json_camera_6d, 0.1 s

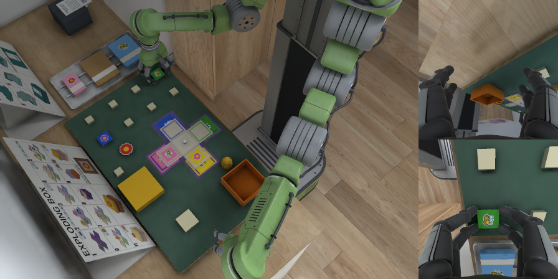R -183 -234 1470, 3 46 89, -77 57 -27, 36, tips 18 -26 147, 18 26 147, -18 26 147, -18 -27 147. L 88 276 1130, 6 6 100, -100 -7 7, 124, tips 18 70 147, 18 -70 147, -18 -70 147, -18 70 147. Base. Camera 2085, -3 -46 -89
{"right": {"position": [-0.183, -0.234, 1.470], "rotation": [0.635, 0.677, -0.372, -0.772, 0.575, -0.272], "gripper": 0.036, "thumb": [0.018, -0.026, 0.147], "index": [0.018, 0.026, 0.147], "middle": [-0.018, 0.026, 0.147], "ring": [-0.018, -0.027, 0.147]}, "left": {"position": [0.088, 0.276, 1.130], "rotation": [-0.074, 0.996, -0.052, -0.995, -0.070, 0.067], "gripper": 0.124, "thumb": [0.018, 0.070, 0.147], "index": [0.018, -0.070, 0.147], "middle": [-0.018, -0.070, 0.147], "ring": [-0.018, 0.070, 0.147]}, "base": [0.000, 0.000, 0.000]}

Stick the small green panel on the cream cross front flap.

{"right": {"position": [-0.187, -0.232, 1.467], "rotation": [0.635, 0.676, -0.373, -0.772, 0.574, -0.273], "gripper": 0.021, "thumb": [0.018, -0.022, 0.146], "index": [0.018, 0.022, 0.146], "middle": [-0.018, 0.021, 0.146], "ring": [-0.018, -0.022, 0.146]}, "left": {"position": [0.087, 0.276, 1.130], "rotation": [-0.074, 0.996, -0.053, -0.995, -0.070, 0.068], "gripper": 0.124, "thumb": [0.018, 0.070, 0.147], "index": [0.018, -0.070, 0.147], "middle": [-0.018, -0.070, 0.147], "ring": [-0.018, 0.069, 0.147]}, "base": [0.000, 0.000, 0.000]}
